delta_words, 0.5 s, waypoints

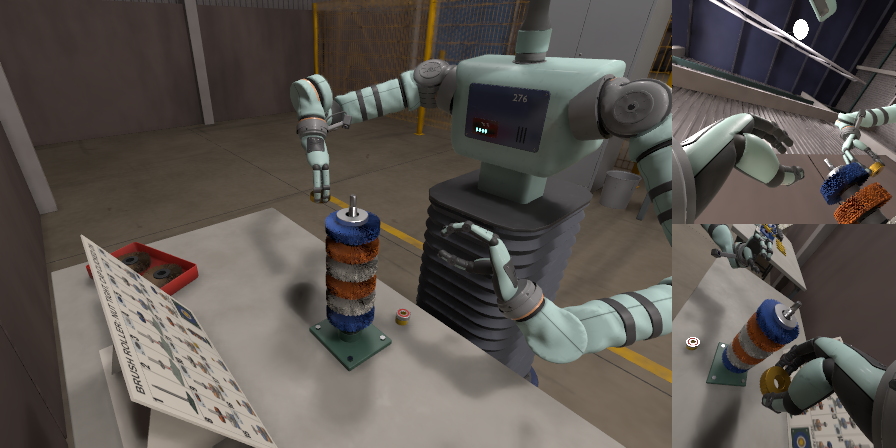R -31 291 693, 0 100 2, 8 2 -100, 34, tips 13 15 104, 21 61 105, 4 62 105. L 178 294 493, -86 0 51, 0 100 0, 29, tips 13 -19 105, 21 -60 105, 6 -60 105. Base. Camera 585, 0 46 89, 100 0 0

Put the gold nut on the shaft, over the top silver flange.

R right 42 up 103 near 82 tipnear 1 ccw 25 close 15t501525494i498488497m501488497 L right 0 close 1t500501500i500500500m500500500 B500500500
